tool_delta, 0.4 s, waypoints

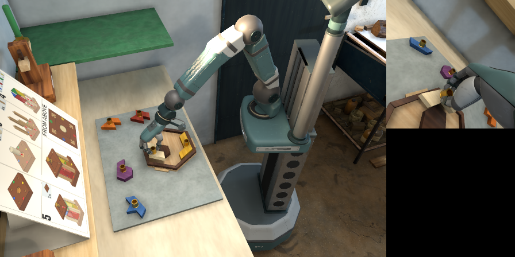R -170 960 810, 1 100 0, -91 1 -41, 15, tips 15 30 124, 24 60 125, 6 60 125. Base. Camera 1058, -1 72 69, 100 1 0

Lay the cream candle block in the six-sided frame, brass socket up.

R501501512498493489485t501513496i499495498m500494497 B500500500
